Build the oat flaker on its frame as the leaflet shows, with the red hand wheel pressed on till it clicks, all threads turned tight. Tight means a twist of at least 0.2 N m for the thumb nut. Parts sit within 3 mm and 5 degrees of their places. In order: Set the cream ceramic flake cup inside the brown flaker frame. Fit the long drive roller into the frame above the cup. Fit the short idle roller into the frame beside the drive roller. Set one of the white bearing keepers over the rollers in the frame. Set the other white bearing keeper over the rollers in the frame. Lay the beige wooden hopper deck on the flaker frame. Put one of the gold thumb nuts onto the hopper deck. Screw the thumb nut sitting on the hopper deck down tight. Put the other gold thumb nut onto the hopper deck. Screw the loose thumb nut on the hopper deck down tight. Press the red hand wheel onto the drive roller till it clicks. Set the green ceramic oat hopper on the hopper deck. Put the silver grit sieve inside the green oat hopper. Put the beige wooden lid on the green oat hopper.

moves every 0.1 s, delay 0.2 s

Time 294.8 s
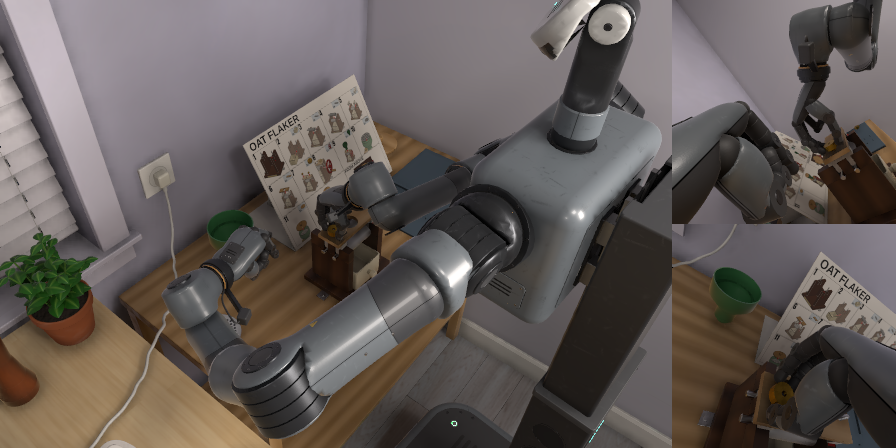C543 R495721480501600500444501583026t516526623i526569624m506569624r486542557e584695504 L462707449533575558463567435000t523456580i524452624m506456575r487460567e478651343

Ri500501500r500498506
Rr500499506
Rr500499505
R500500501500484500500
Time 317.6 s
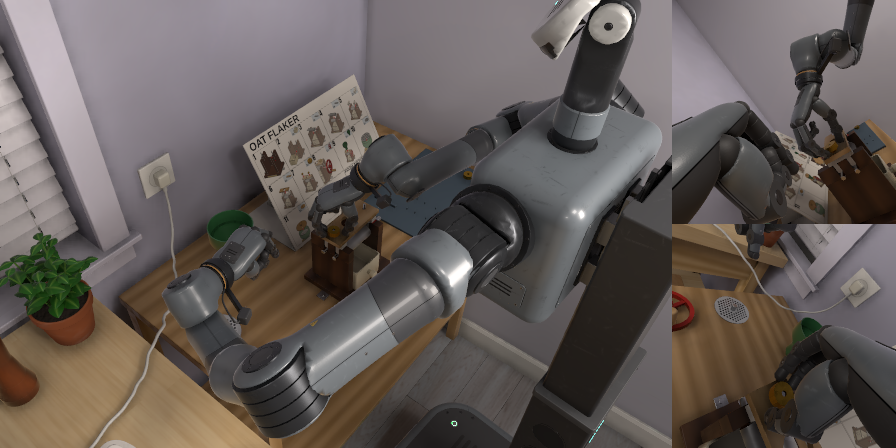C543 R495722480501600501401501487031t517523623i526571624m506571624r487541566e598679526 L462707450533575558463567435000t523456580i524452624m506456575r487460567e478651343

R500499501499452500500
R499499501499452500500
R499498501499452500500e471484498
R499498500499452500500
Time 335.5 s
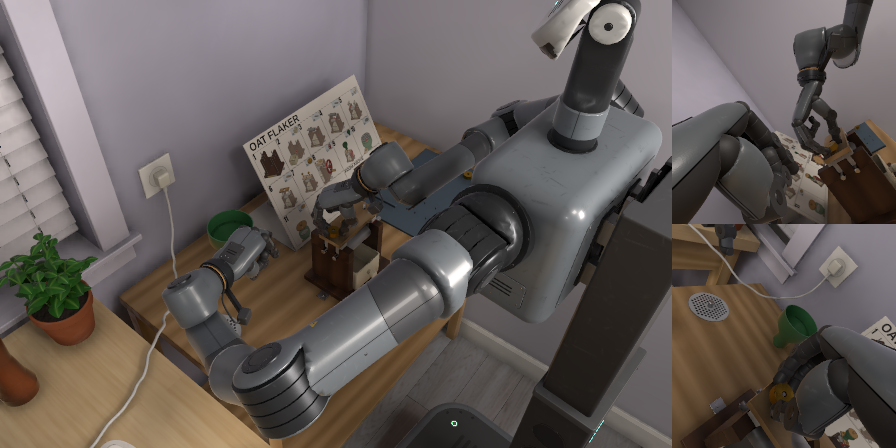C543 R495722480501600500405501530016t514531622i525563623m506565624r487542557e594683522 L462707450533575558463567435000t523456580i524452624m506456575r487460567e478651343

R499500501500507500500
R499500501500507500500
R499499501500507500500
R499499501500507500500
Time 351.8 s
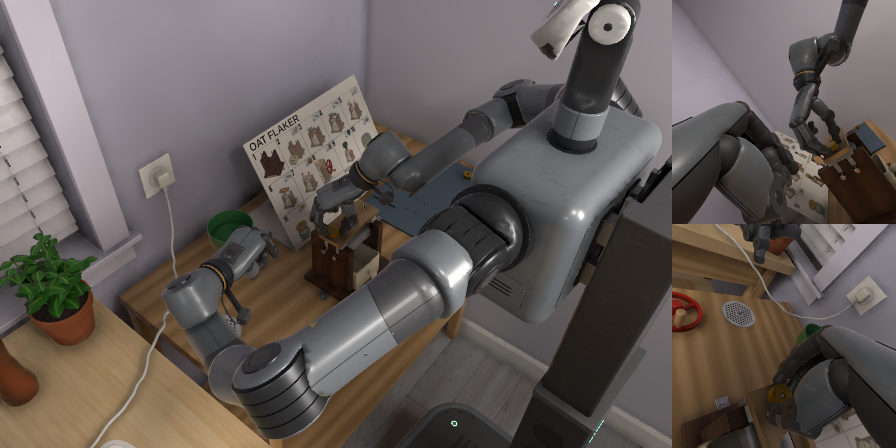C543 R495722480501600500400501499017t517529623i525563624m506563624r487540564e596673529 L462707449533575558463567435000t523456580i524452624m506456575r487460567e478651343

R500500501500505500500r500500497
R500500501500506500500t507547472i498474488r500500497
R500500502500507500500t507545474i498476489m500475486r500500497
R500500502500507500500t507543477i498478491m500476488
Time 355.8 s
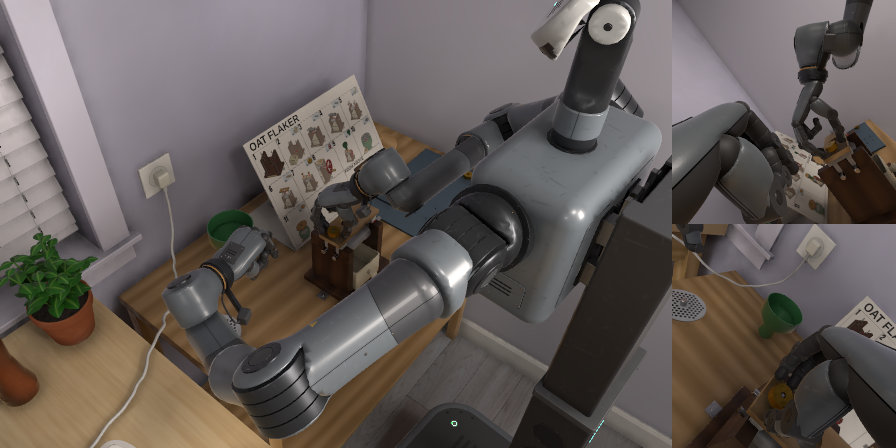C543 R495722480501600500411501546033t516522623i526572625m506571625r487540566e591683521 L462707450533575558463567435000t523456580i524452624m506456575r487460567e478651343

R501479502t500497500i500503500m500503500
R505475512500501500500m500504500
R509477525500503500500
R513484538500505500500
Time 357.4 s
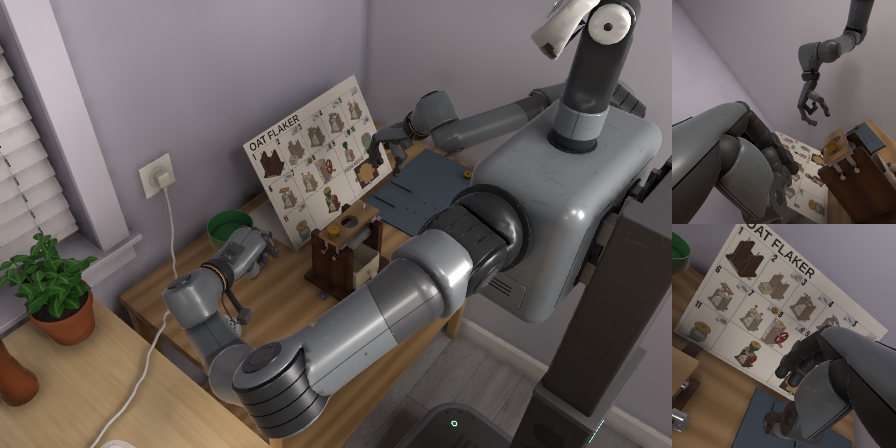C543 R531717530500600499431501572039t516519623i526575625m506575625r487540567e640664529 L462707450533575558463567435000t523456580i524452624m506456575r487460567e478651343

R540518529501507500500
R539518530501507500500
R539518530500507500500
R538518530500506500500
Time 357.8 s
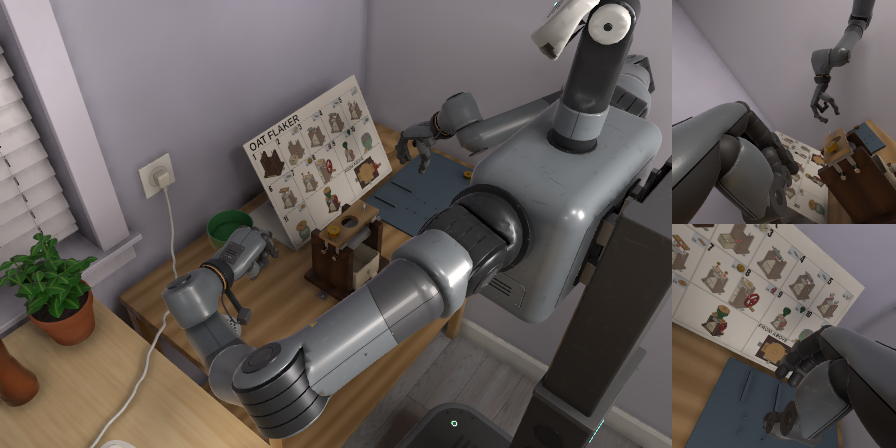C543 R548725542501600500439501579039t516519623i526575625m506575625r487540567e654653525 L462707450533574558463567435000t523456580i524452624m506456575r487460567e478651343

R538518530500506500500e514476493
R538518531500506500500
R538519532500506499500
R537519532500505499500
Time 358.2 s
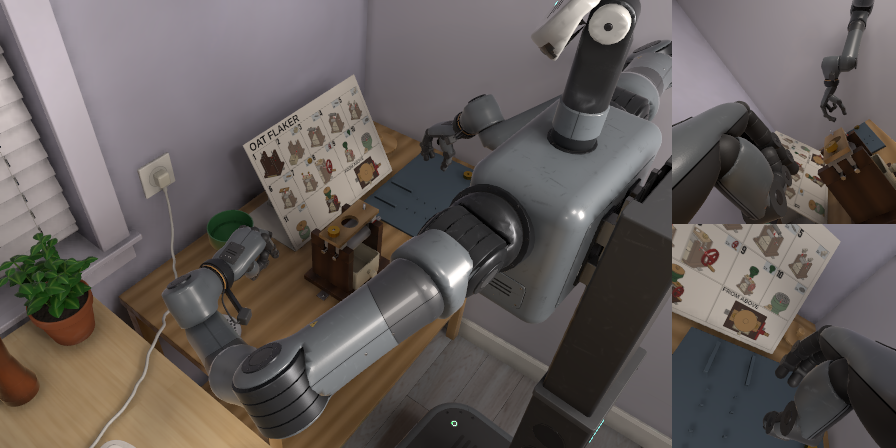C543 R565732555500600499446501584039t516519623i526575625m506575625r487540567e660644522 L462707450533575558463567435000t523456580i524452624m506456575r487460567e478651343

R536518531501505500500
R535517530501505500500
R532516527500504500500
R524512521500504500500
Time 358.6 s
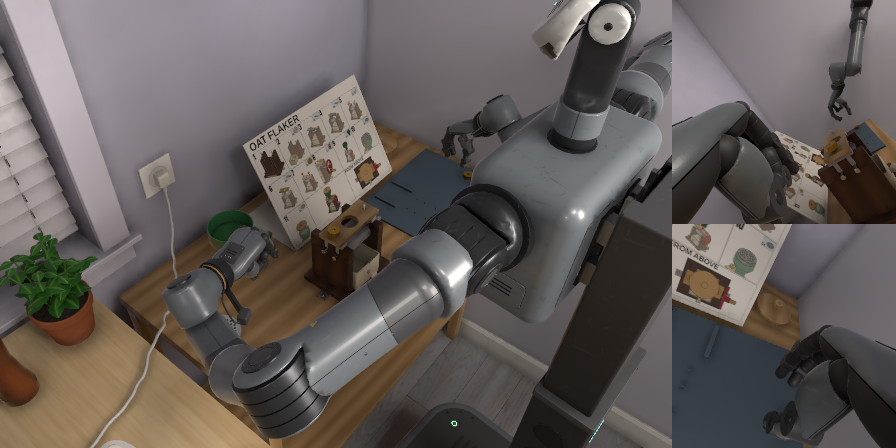C543 R582741569501600500453501588039t516519623i526575625m506575625r487540567e663641519 L462707450533575558463567435000t523456580i524452624m506456575r487460567e478651343

R516508514
R506504508
R501501502
hold
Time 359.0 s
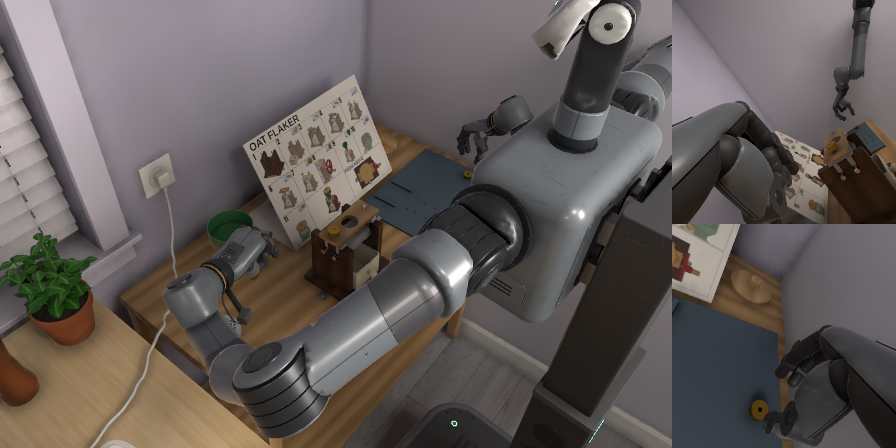C543 R591745577501600499457501590039t516519623i526575625m506575625r487540567e663643519 L462707450533575558463567435000t523456580i524452624m506456575r487460567e478651343

hold
R500510500
R500520500
R500526500500500501500e498524498
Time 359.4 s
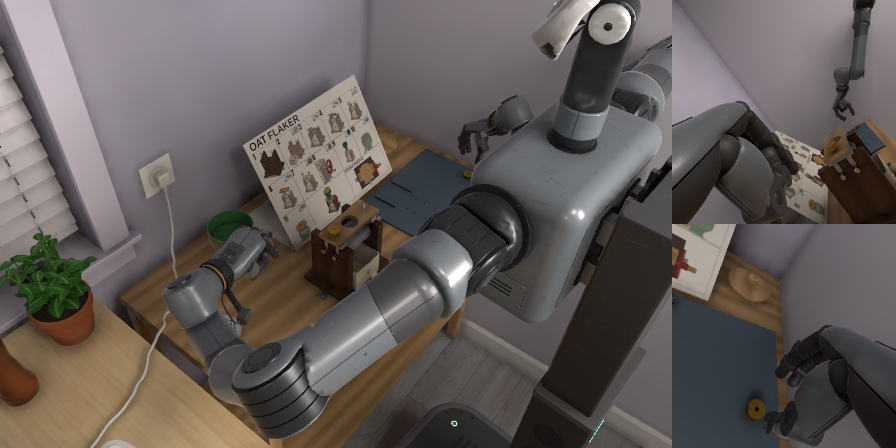C543 R591746577501600500457501590039t516519623i526575625m506575625r487540567e663645519 L462707450533575558463567435000t523456580i524452624m506456575r487460567e478651343

R500526501
R500524500
R500520499
R500515499
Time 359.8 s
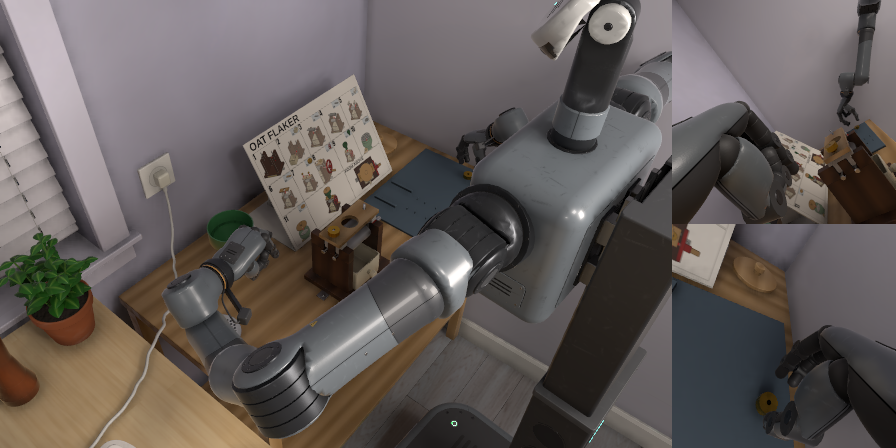C543 R591757578500600499457501590039t516519623i526575625m506575625r487540567e662655518 L462707450533575558463567435000t523456580i524452624m506456575r487460567e478651343

R500511500
R500506500
hold
hold
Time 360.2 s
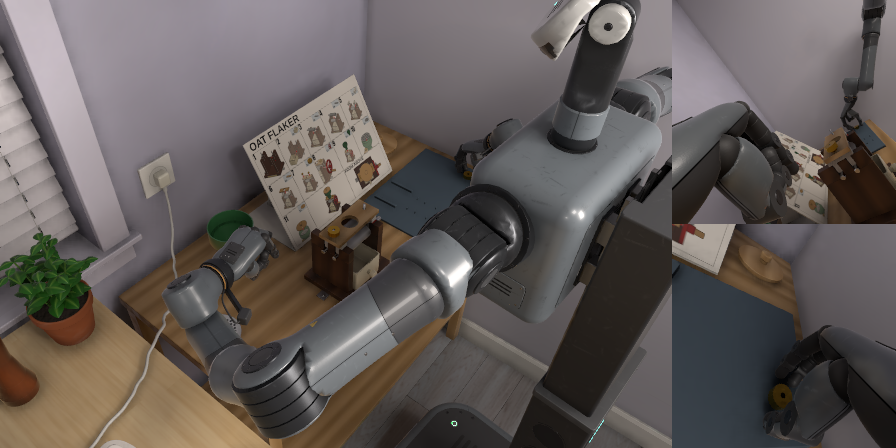C543 R591763577500600499457501590039t516519623i526575625m506575625r487540567e661660517 L462707450533575558463567435000t523456580i524452624m506456575r487460567e478651343

Rt501503500i500497500m500497500
Rt501509500i499491500m500491500
Rt500512500i499488500m500488500
Rt500511500i499489500m500488500
Rt500502499i500498499m500498499
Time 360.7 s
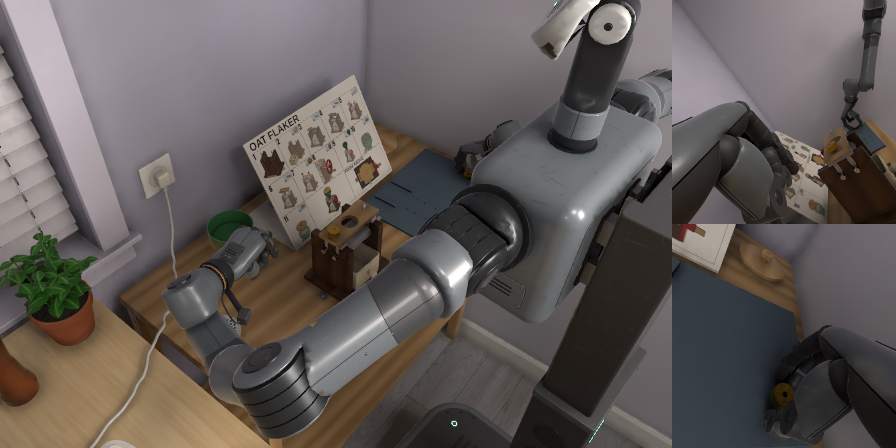C543 R591763577500600500457500590029t517524623i526569625m506570625r487540567e661660516 L462707450533575558463567435000t523456580i524452624m506456575r487460567e478651343

Rt501507498i500498499m500497498r500500498
Rt502514496i500495498m500495497r500500497
Rt502516495i499493498m500493497
Rt501517495i499491497m500491496r500500497
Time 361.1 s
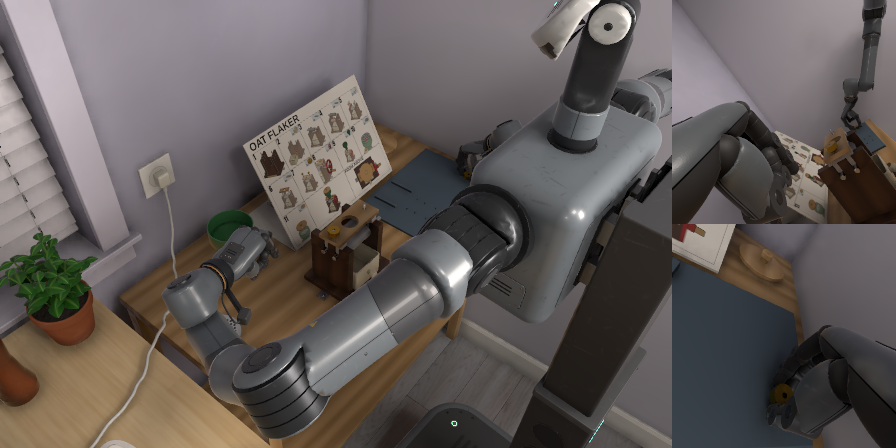C543 R591763577500600500457501590020t517528623i525564624m506565625r487540566e661660516 L462707450533575558463567435000t523456580i524452624m506456575r487460567e478651343

Rm500490496r500500497
Ri499490497r500500497
R500500500t502517495r500500497
Rr500500497
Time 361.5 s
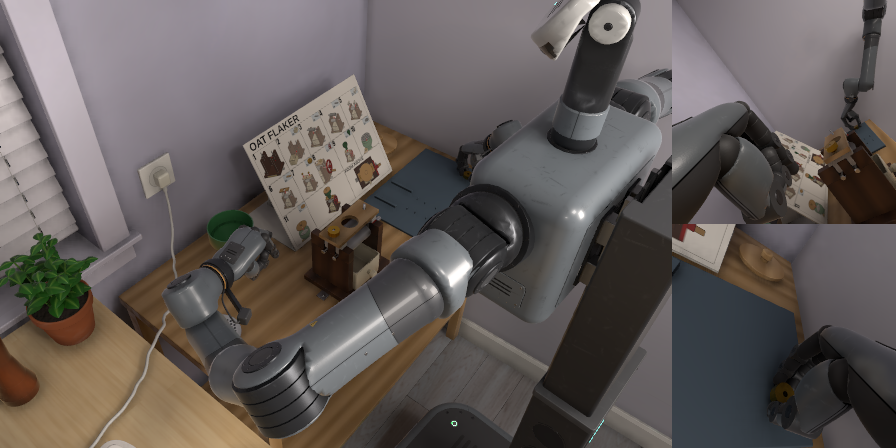C543 R591763577500600500457501590018t517530623i525564624m506565624r487540562e661660516 L462707450533575558463567435000t523456580i524452624m506456575r487460567e478651343

R500498500
R499489500r500501498
R496479501
R486476502500498500500
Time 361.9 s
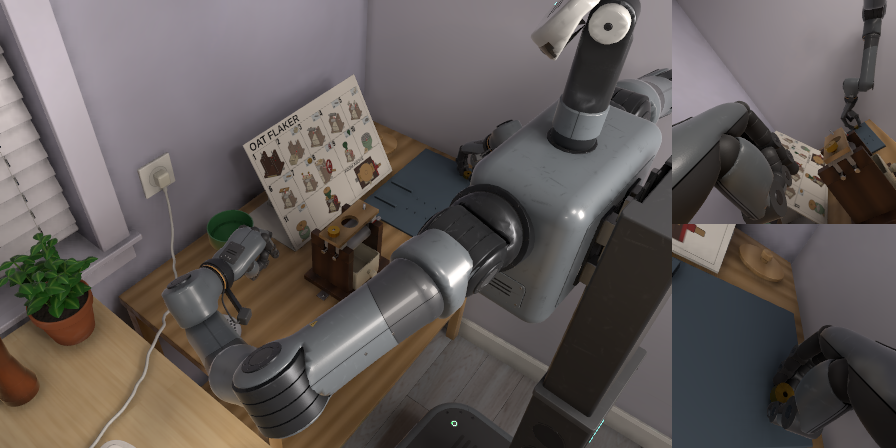C543 R591761577500600500457500590018t517530623i525564624m506565624r487540558e662659517 L462707450533575558463567435000t523456580i524452624m506456575r487460567e478651343

R474478504500496500500r500501499
R461483507500494500500
R452487508500492499500
R448489507500490500500
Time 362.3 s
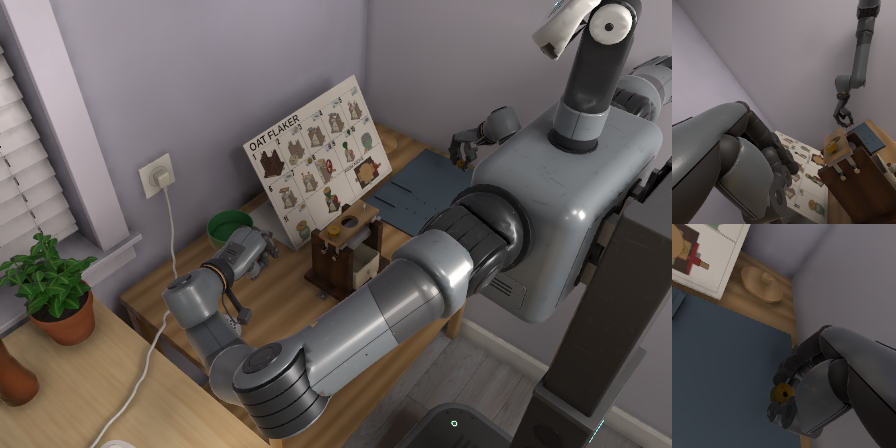C543 R580752579500600500452500588018t517530623i525564624m506565624r487542557e658655521 L462707450533575558463567435000t523456580i524452624m506456575r487460567e478651343

R448488504500488500500
R451486498500486500500
R454485492500483500500e476498514
R460486488500482500500e480494512
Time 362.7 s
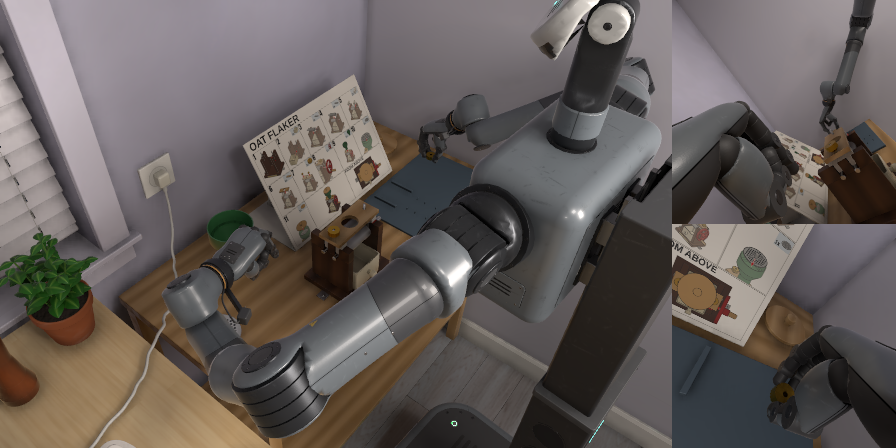C543 R558747581501600499437501578018t517530623i525564624m506565624r487542557e647659528 L462707450533575558463567435000t523456580i524452624m506456575r487460567e478651343

R465486486500482500500e483493510
R469486484500482500500e485492509
R471486483500481500500
R473487482500481500500
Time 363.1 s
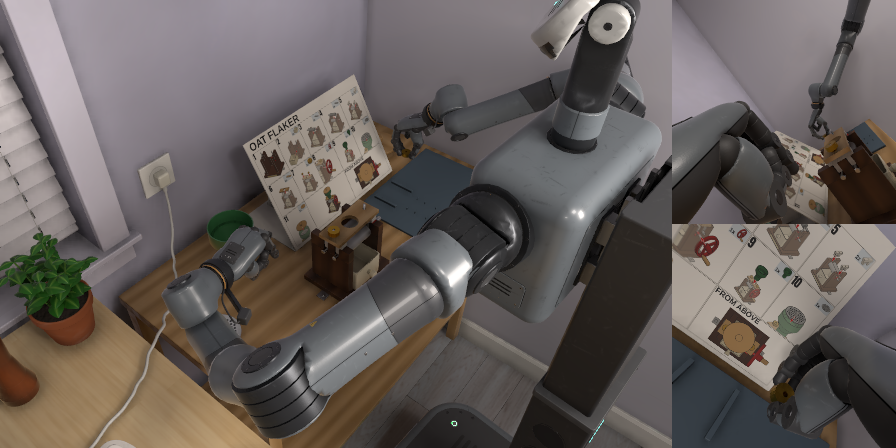C543 R542741575501600500418501558018t517530623i525564624m506565624r487542557e638656533 L462707450533575558463567435000t523456580i524452624m506456575r487460567e478651343

R474488481500482501500
R476488480500482500500
R477488480500481500500
R478488480500481500500
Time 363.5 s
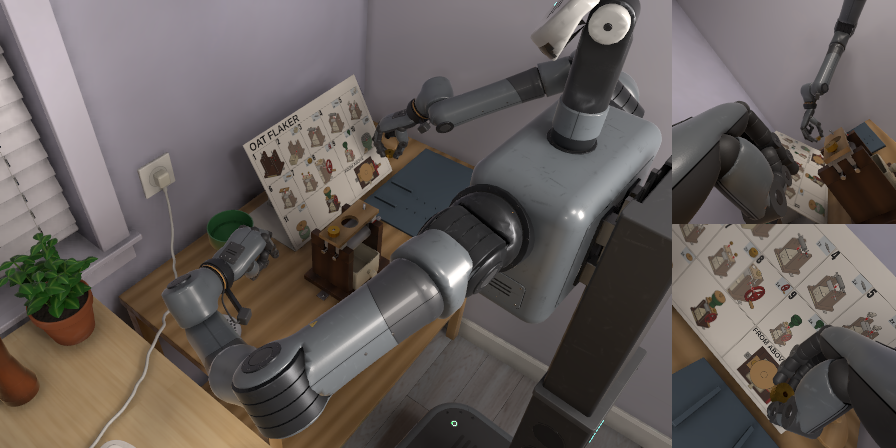C543 R530736567501600500405501532018t517530623i525564624m506565624r487542557e632652536 L462707450533575558463567435000t523456580i524452624m506456575r487460567e478651343

R479488479500481500500
R480488479499481500500
R481488480499482500500
R483489480500482500500
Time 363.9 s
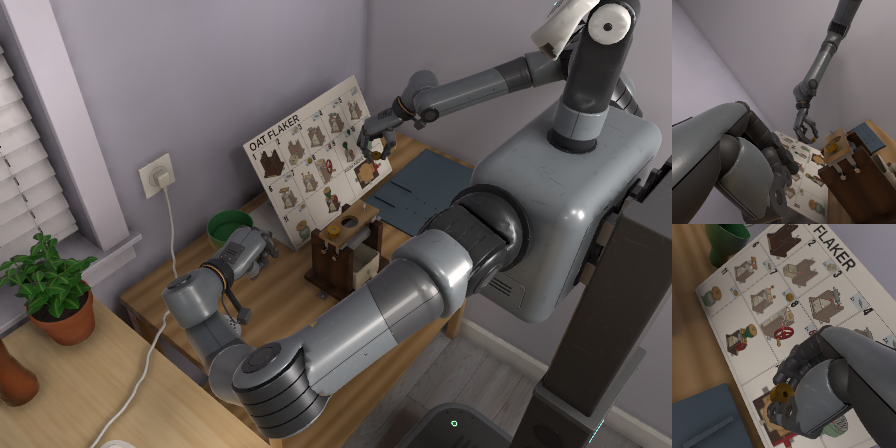C543 R521731558501600500400501504018t517530623i525564624m506565624r487542557e625649538 L462707450533575558463567435000t523456580i524452624m506456575r487460567e478651343

R484490480500481500500
R485490480500481500500
R487490481500482500500
R489491481500482500500
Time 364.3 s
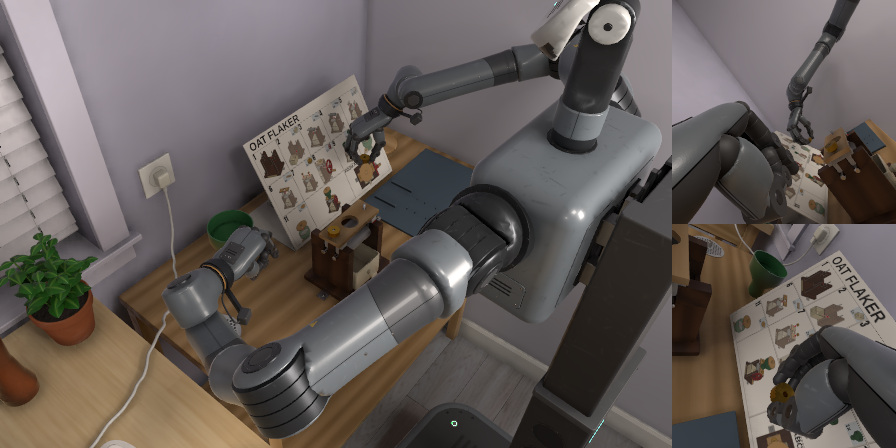C543 R513727549500600500403500476018t517530623i525564624m506565624r487542557e618649539 L462707450533575558463567435000t523456580i524452624m506456575r487460567e478651343

R489491481500481500500
R491491481500481500500e483499501
R492492481500482500500
R493492481500482500500
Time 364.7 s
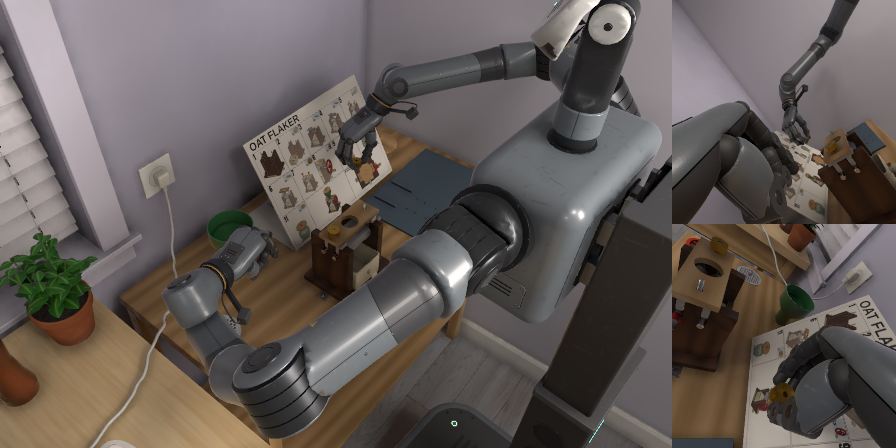C543 R509723541500600500413500450018t517530623i525564624m506565624r487542557e612649540 L462707450533575558463567435000t523456580i524452624m506456575r487460567e478651343

R495493481500481499500
R496493481500481500500
R497493481500482500500
R499494482500482500500
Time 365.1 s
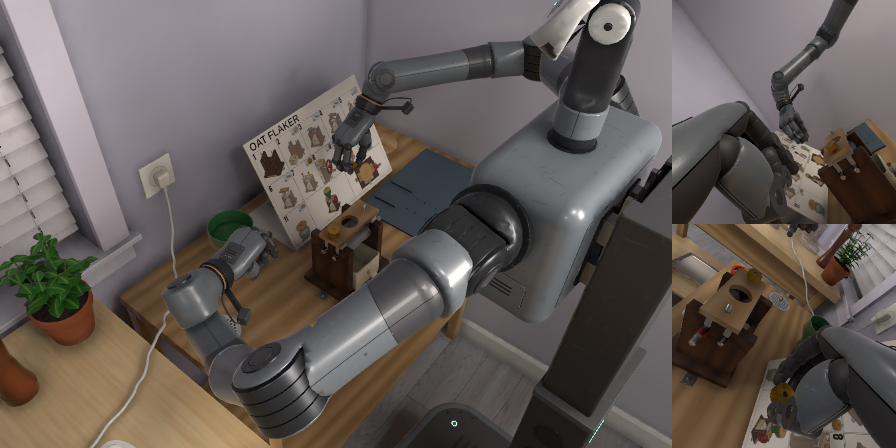C543 R506719532500600500431500427018t517530623i525564624m506565624r487542557e606651539 L462707450533575558463567435000t523456580i524452624m506456575r487460567e478651343

R501494482500482500500
R502494482500481500500
R503495482500481499500
R504496482500482499500
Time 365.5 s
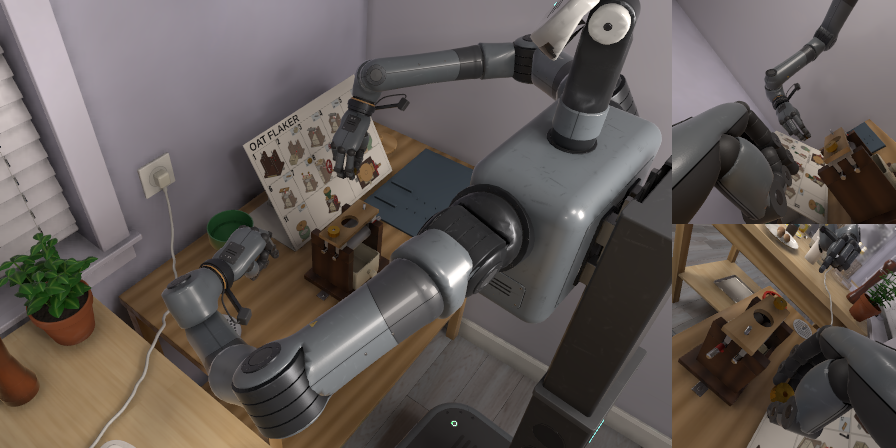C543 R506717524500600500454500411018t517530623i525564624m506565624r487542557e601651539 L462707450533575558463567435000t523456580i524452624m506456575r487460567e478651343

R505496483500482500500e489497499
R505496482499482500500
R505495482500482500500
R506496482500482500500
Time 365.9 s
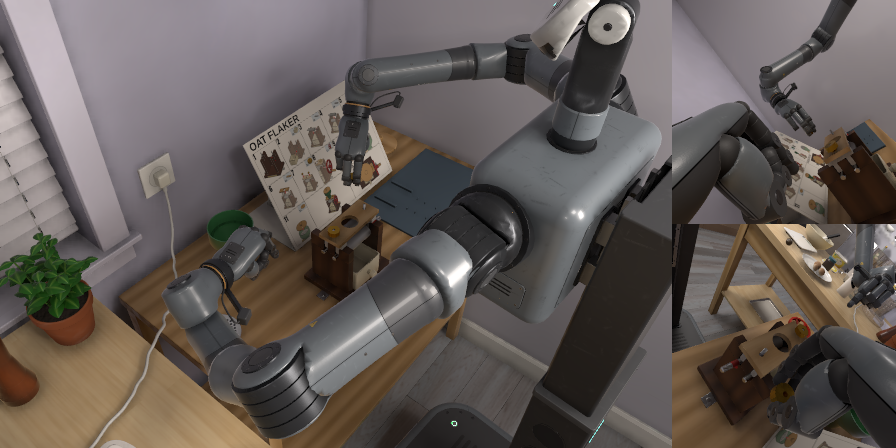C543 R508715517500600500480500402018t517530623i525564624m506565624r487542557e596651538 L462707450533575558463567435000t523456580i524452624m506456575r487460567e478651343

R506496482500481499500
R505496483500481499500
R505496483500482500500
R505497483500483500500
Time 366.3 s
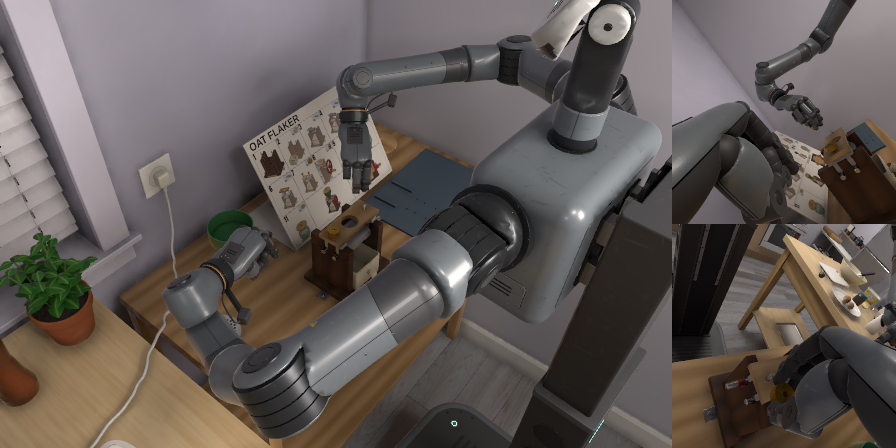C543 R510713509500600500509500400018t517530623i525564624m506565624r487542557e591651537 L462707450533575558463567435000t523456580i524452624m506456575r487460567e478651343

R505500484500484500500
R504506489500488500500e491500497
R502512494500494499500
R501509498500498500500
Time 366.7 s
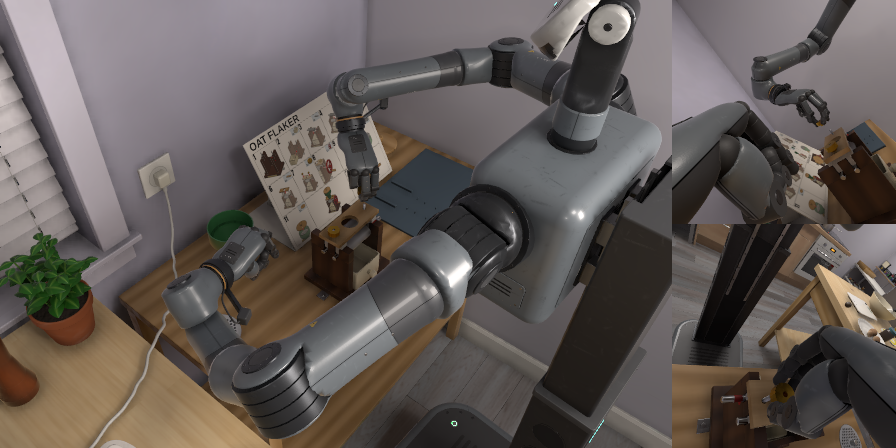C543 R512714502500600500531500405018t517530623i525564624m506565624r487542557e587652535 L462707450533575558463567435000t523456580i524452624m506456575r487460567e478651343

hold
hold
hold
hold
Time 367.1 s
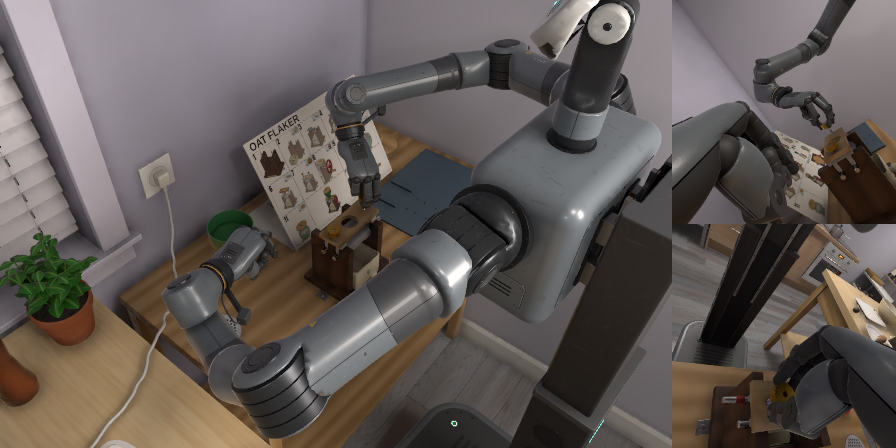C543 R513716502500600500533500406018t517530623i525564624m506565624r487542557e586652535 L462707450533575558463567435000t523456580i524452624m506456575r487460567e478651343

hold
R500503500
R500506500
R500507499
R500506499t503518495i499491498m500491497r500501500
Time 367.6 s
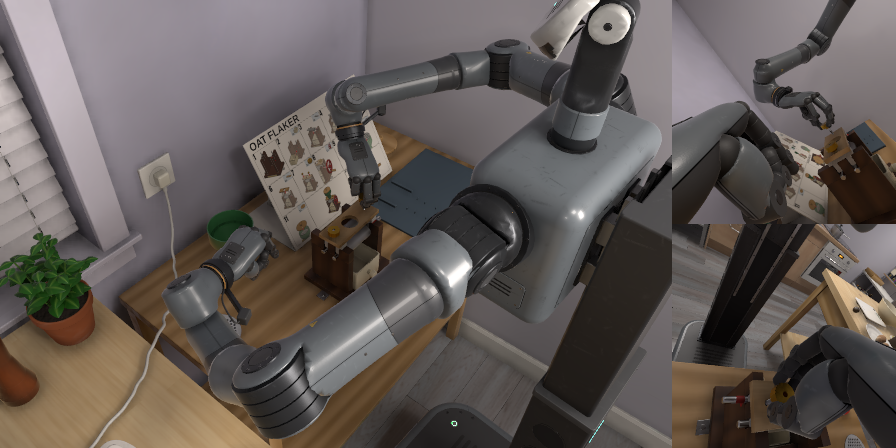C543 R513717502500600500533500406018t517530623i525564624m506565624r487542557e586653535 L462707450533575558463567435000t523456580i524452624m506456575r487460567e478651343

R501506500
R500505500
R500505500
R500504500
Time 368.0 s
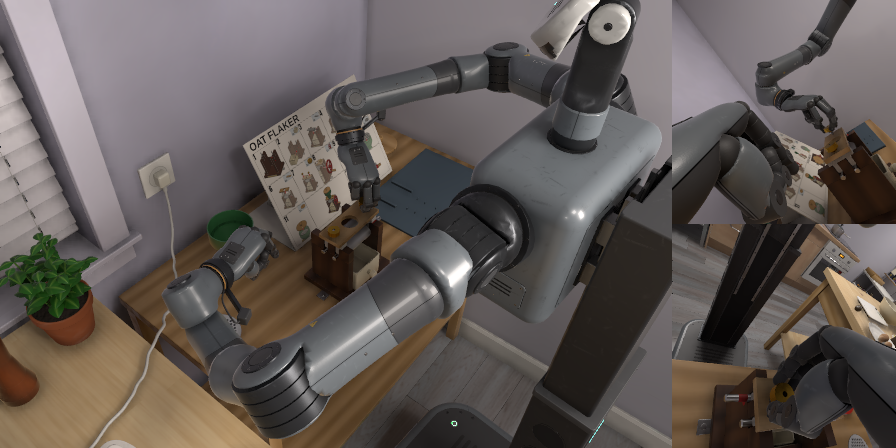C543 R513720502500600500533499406018t517530623i525564625m506565625r486543557e586654534 L462707450533575558463567435000t523456580i524452624m506456575r487460567e478651343

hold
hold
R500501500500523500500
R501501499500546499500e539497512
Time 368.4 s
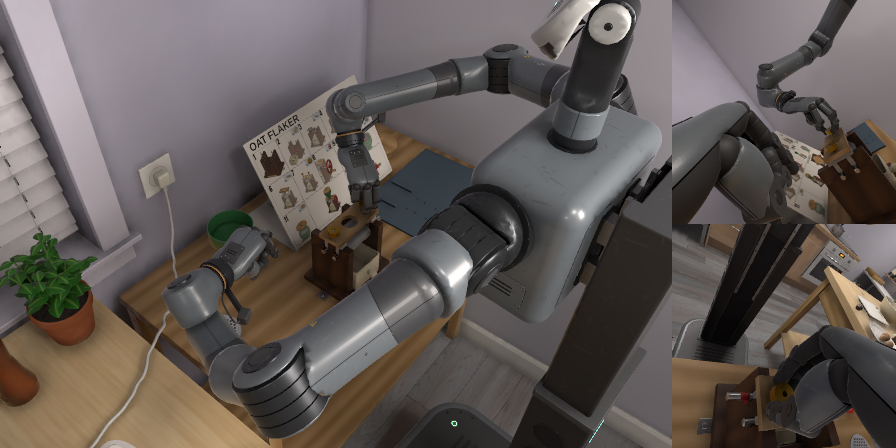C543 R513721502500600500533500406018t518530623i525564625m506565625r486543557e586655534 L462707450533575558463567435000t523456580i524452624m506456575r487460567e478651343

R501501499500554500500
R501501499500554501500
R500501500500551501500
R500501500499547500500
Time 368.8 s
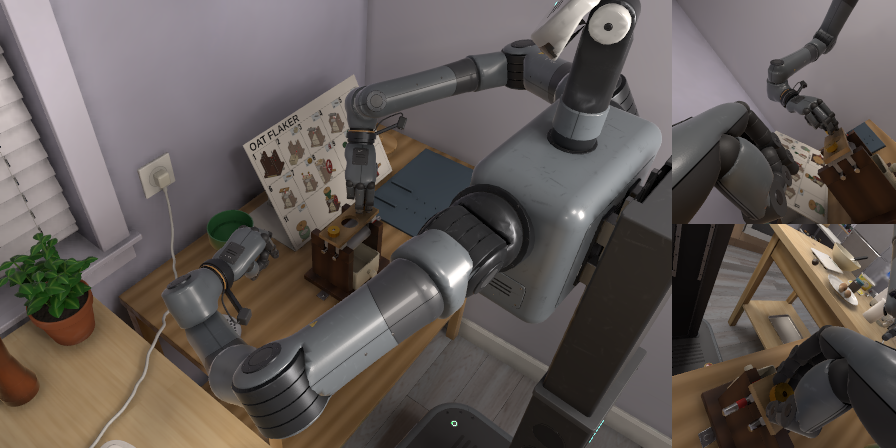C543 R513721501501600500471501404018t518530623i525564625m506565624r486543557e604653539 L462707450533575558463567435000t523456580i524452624m506456575r487460567e478651343

R500502499499545500500e529506498
R500502499500545500500t501518494e530528491
R500501499500547501500e526541485 L500500501
R500501499500551501500
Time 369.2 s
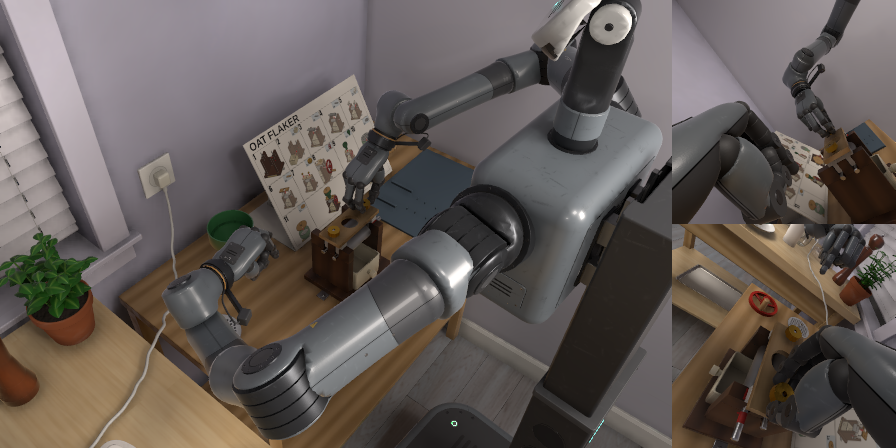C543 R513721501502600500416502446018t518530623i525564625m506564624r486543557e617657538 L462707449533574558463567435000t523456580i524452624m506456575r487460567e478651343

R499501500501554501500
R498501500501556500500
R498501501501556500500
R499501501501556500500e466538475
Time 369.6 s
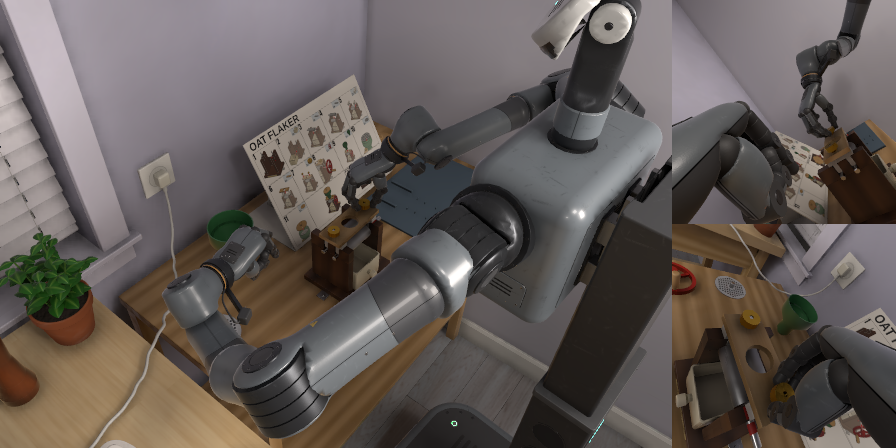C543 R512721501502600500402502519018t516530623i525564625m506565625r486543557e619676529 L462707450533575558463567435000t523456580i524452624m506456575r487460567e478651343

R499501501501551500500e462526479
R499501501501531500500
hold
hold
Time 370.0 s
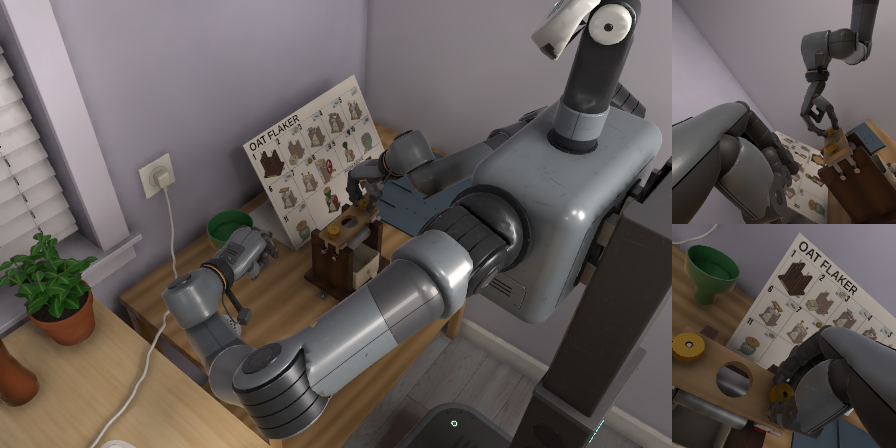C543 R512721501501600499441501581018t516529623i525563625m506565625r486543557e606688521 L462707449533575558463567435000t523456580i524452624m506456575r487460567e478651343

hold
Rt502513496i500494498m500494498
Rt501504499i500498499m500498499
Rt500499500i500501500m500501500 L500500500
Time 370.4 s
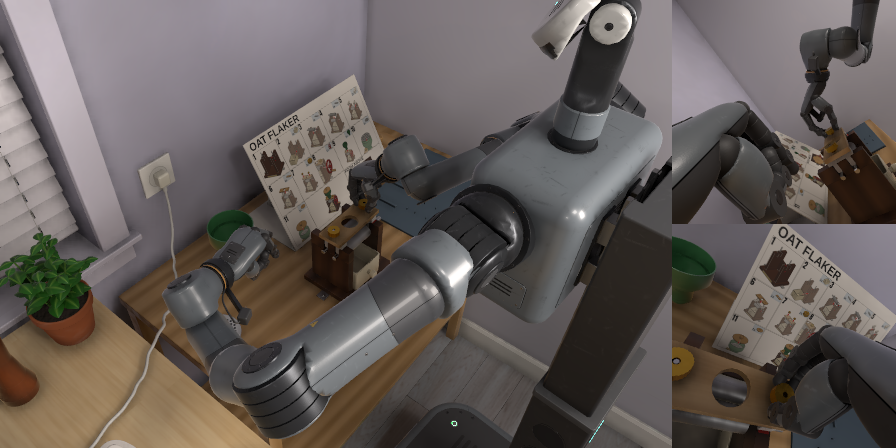C543 R512721501501600500444501583018t516529623i525563625m506565625r486543557e606688520 L462707450533575558463567435000t523456580i524452624m506456575r487460567e478651343

Rt500499500i500501500m500502500
Rt500499500i500502500m500502500
Rt500498500i500503500m500503500
R500500500t500496500i501507500m500504500r500499502
Rt501495500i500505500r500499505
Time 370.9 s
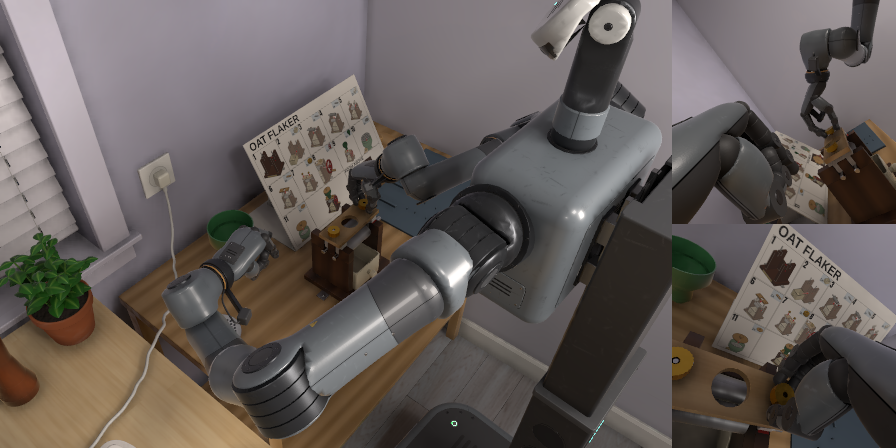C543 R512721501501600500444501583024t516526623i525566625m506567625r486543557e606688520 L462707450533575558463567435000t523456580i524452624m506456575r487460567e478651343

Rt501498500r500499505
Rr500499506
Rr500499505
Rr500499504
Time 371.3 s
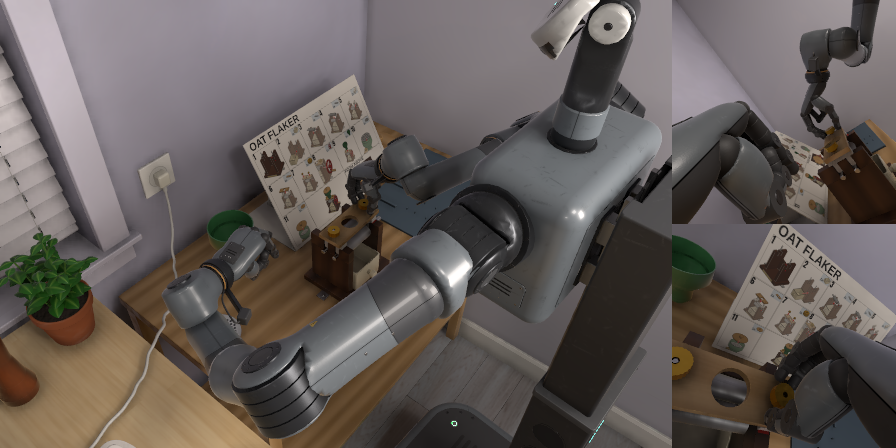C543 R512721501501600500444501583031t517523623i526571625m506571625r487541562e606688520 L462707450533575558463567435000t523456580i524452624m506456575r487460567e478651343

R500500500500495500500
R501499500500475500500
R502499500499456500500e533470525
R503499501499447500500
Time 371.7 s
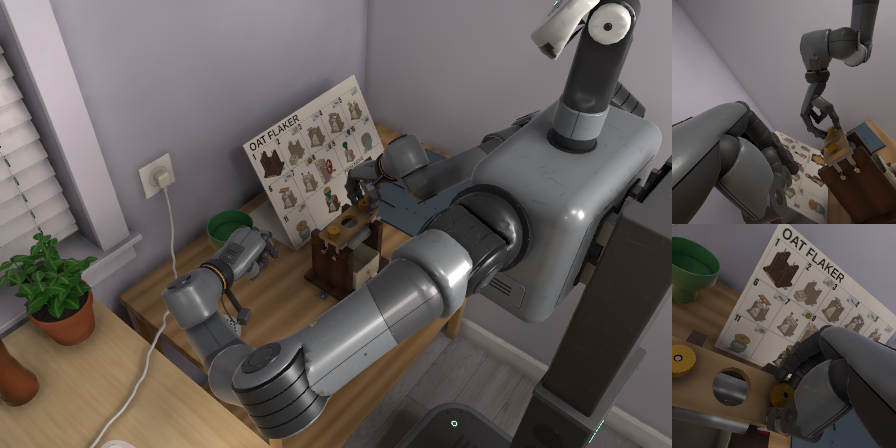C543 R512721501502600500432501573031t517523623i526571625m506571625r487540566e609685523 L462707449533574558463567435000t523456580i524452624m506456575r487460567e478651343

R503498501499445500500
R502499501499446500500
R500499500499447501500
R499499500499451501500
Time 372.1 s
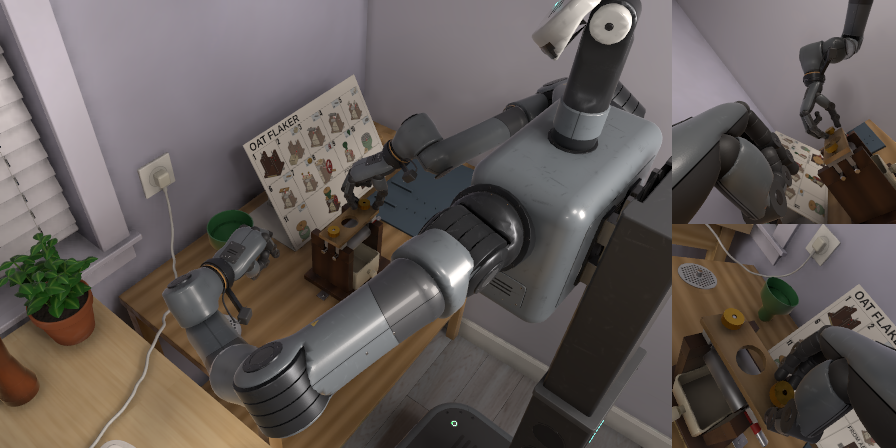C543 R513721501503600500400503502031t517523623i526571625m506571625r487540566e621668533 L462707450533575558463567435000t523456580i524452624m506456575r487460567e478651343

R500499502499455501500
R500499502499455500500
R500498502499455500500
R499498500499453500500
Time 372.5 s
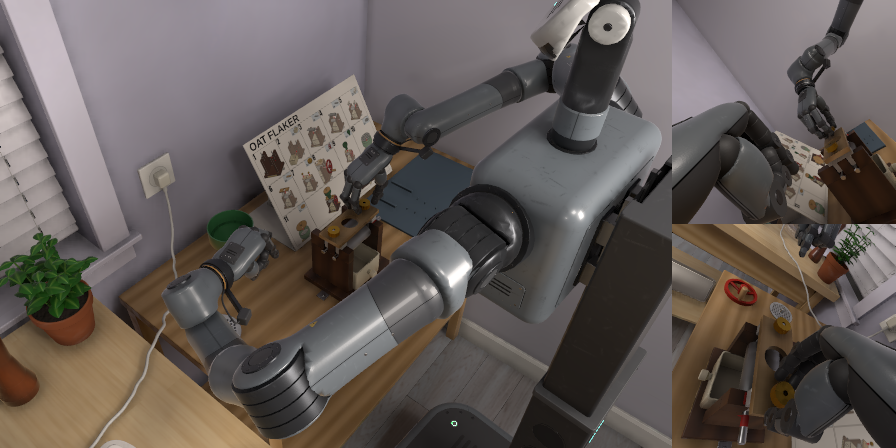C543 R513721502501600501422501437031t517523623i526571625m506571625r487540566e614654539 L462707450533575558463567435000t523456580i524452624m506456575r487460567e478651343

R499499499499449500500
R499499500499446500500
R499499500499445500500
R499499500500444499500t500503500i500497500m500496500
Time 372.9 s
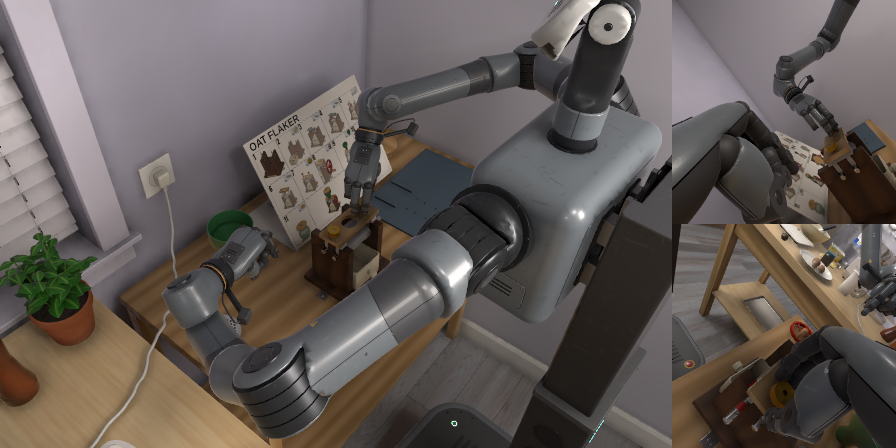C543 R513721502500600500486500401031t517523623i526571625m506571625r487540566e598655537 L462707450533575558463567435000t523456580i524452624m506456575r487460567e478651343

R499499500500444499500t500504500i500495500m500495500e451495484
R499499499500450499500t500504500m500495500
R499499499501470499500t500504500i500495500m500496500
R501499501i500499500m500501500
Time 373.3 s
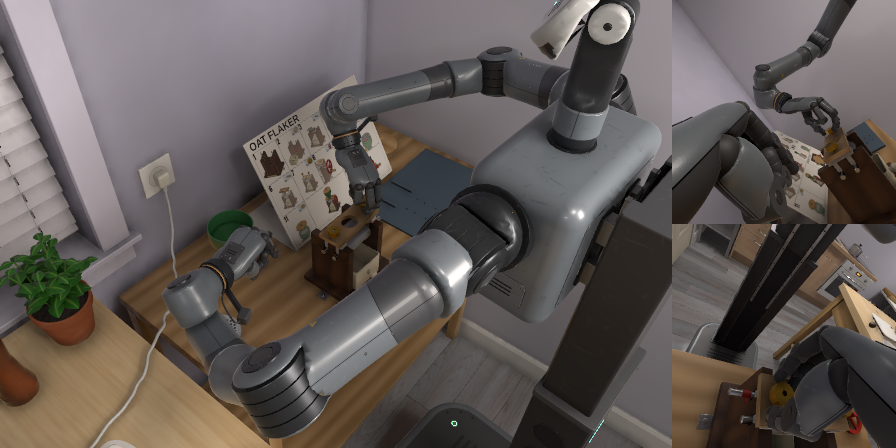C543 R512721502500600498561499421024t517527623i525567625m506567625r487540566e579655531 L462707449533575558463567435000t523456580i524452624m506456575r487460567e478651343

R502499502500498500500t501510498i500494499m500495498
R501500501500505500500t503528490i499485495m500486494r500500497
R501500500500525500500t504529488i499484494m500483493
R501500500500545500500r500500497e535502515
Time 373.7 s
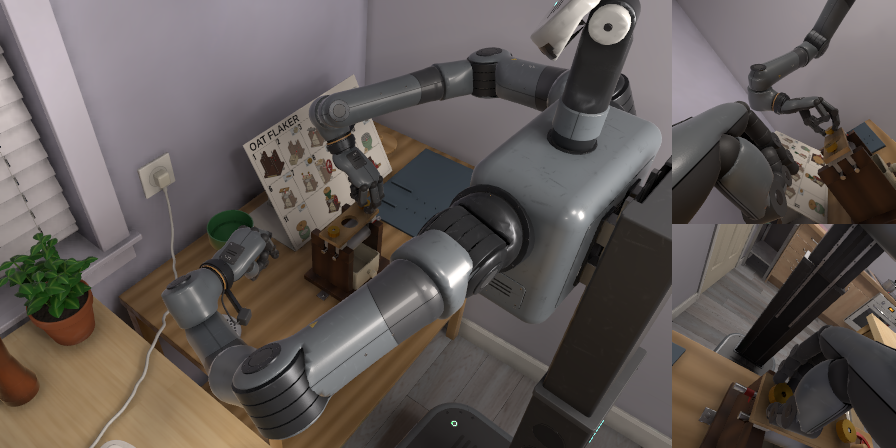C543 R512721502501600499566499425018t517530623i525564625m506565624r487540566e577655531 L462707450533575558463567435000t523456580i524452624m506456575r487460567e478651343

R501500500500554500500t503524491i499486496m500485494r500500497
R501500499500555500500t503524491r500500497
R501500499500555500500t503525491r500500497e549497511
R500500499500554500500t503522492i499488496m500487495r500500497
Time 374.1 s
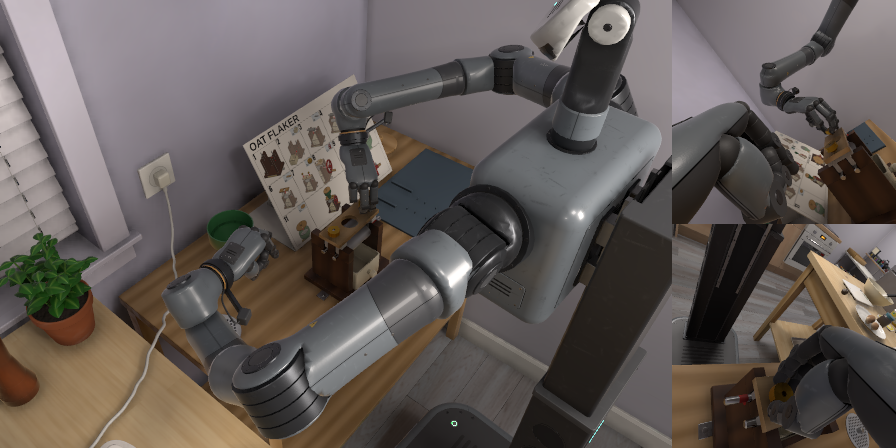C543 R513721502501600500498500400017t516530623i525564625m506564624r487540561e595656537 L462707450533574558463567435000t523456580i524452624m506456575r487460567e478651343

R500501500500551501500t503517495i499490497m500490496
R500501500500548501500t502512497i499493498m500492498r500501498
R500501499500545500500t502509498i500494498m500494498r500501498e531509497
R500502499500545500500t502507498i500495498m500495498e528531489
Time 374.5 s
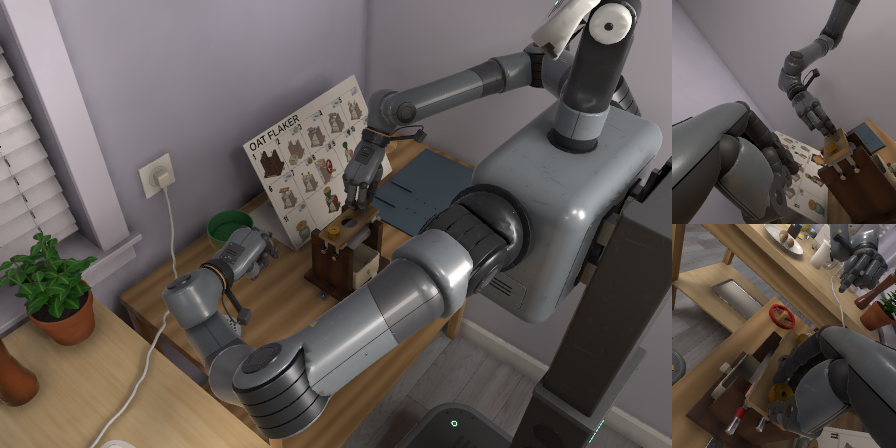C543 R513721501501600500429501430018t516530623i525564625m506564625r487541558e612653539 L462707449533574558463567435000t523456580i524452624m506456575r487460567e478651343

R500501500500547500500i500496499m500495498r500501499
R501501500501551500500t502510497m500494498e514544481
R500501499501554500500t502515496i499492498m500491497r500501500
R500501500501556500500t502522492i499487496m500487495
